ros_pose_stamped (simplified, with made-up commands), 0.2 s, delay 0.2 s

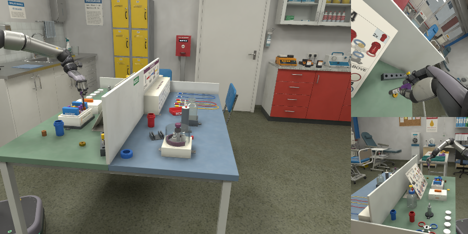R 537 -286 235, 1 0 -100, 52 -86 1, 8, tips 13 29 104, 20 49 105, 5 50 105, -9 36 47. Base. Camera 471 -1561 560, 39 85 -34, 91 -40 3
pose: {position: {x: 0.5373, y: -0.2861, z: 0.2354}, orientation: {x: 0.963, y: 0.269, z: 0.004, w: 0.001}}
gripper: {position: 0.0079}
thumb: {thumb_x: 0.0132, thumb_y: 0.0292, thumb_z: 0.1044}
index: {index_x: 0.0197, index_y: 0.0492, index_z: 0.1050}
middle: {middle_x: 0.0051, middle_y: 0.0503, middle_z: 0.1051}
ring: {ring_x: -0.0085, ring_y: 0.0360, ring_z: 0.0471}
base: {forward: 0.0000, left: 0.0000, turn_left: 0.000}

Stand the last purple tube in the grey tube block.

pose: {position: {x: 0.5165, y: -0.1896, z: 0.2360}, orientation: {x: 0.978, y: 0.210, z: 0.005, w: 0.002}}
gripper: {position: 0.0000}
thumb: {thumb_x: 0.0142, thumb_y: 0.0451, thumb_z: 0.0985}
index: {index_x: 0.0189, index_y: 0.0424, index_z: 0.1032}
middle: {middle_x: 0.0048, middle_y: 0.0412, middle_z: 0.1011}
ring: {ring_x: -0.0085, ring_y: 0.0361, ring_z: 0.0470}
